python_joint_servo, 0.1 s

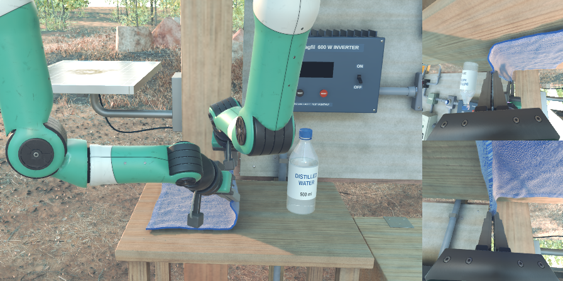R joints -14 8 83 -21 -50 30, 472 -151 78, 70 -11 -70, 15 99 0, 4. L joints -74 -2 88 -48 -52 74, 242 -140 78, 72 -40 -57, 40 91 -13, 2. Torso joints 323. Base. Camera -689 -80 491, 96 -1 -29, -1 -100 1
right.servo_j([-0.242, 0.138, 1.450, -0.363, -0.871, 0.521])
right.gripper.move(0.004)
left.servo_j([-1.298, -0.043, 1.533, -0.838, -0.900, 1.288])
left.gripper.move(0.002)
torso.move(0.323)
base.move(0.000, 0.000, 0.000)

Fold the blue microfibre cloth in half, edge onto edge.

right.servo_j([-0.367, 0.098, 1.539, -0.512, -0.840, 0.624])
right.gripper.move(0.002)
left.servo_j([-1.325, -0.197, 1.712, -1.019, -0.907, 1.559])
left.gripper.move(0.003)
